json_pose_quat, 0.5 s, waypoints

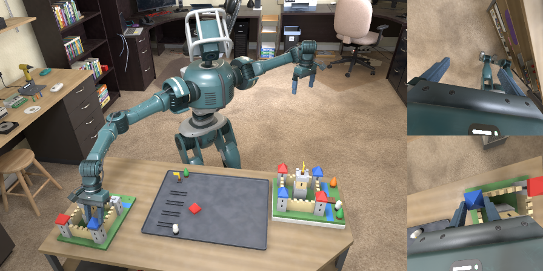R 386 -768 126, 21 -23 -95, -73 -68 1, 39. L 358 342 315, 0 0 -100, 0 -100 0, 110. Base. Camera 1262 -794 1006, -71 42 -57, 54 84 -5
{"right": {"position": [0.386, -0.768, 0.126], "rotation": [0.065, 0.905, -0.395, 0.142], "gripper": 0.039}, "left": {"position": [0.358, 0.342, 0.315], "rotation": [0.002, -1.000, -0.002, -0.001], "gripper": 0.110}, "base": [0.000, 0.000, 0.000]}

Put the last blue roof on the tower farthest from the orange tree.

{"right": {"position": [0.385, -0.767, 0.113], "gripper": 0.028}}
